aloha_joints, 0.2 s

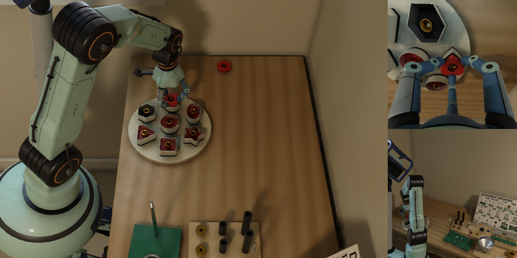R joints -51 11 118 -13 44 -2, 248 310 857, 1 1 -100, 48 87 1, 40, tips 0 -27 147, 24 14 147, -25 14 147. Torso joints 143. Base. Camera 334 -651 1987, -1 60 -80, 100 1 0
[-0.884, 0.186, 2.063, -0.228, 0.768, -0.027, 0.28, 0.000, -0.027, 0.147, 0.024, 0.014, 0.147, -0.025, 0.014, 0.147, 0.143, 0.000, 0.000, 0.000]

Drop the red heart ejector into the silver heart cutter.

[-0.888, 0.193, 1.990, -0.214, 0.832, -0.042, 0.31, 0.000, -0.029, 0.147, 0.025, 0.015, 0.147, -0.026, 0.015, 0.147, 0.143, 0.000, 0.000, 0.000]
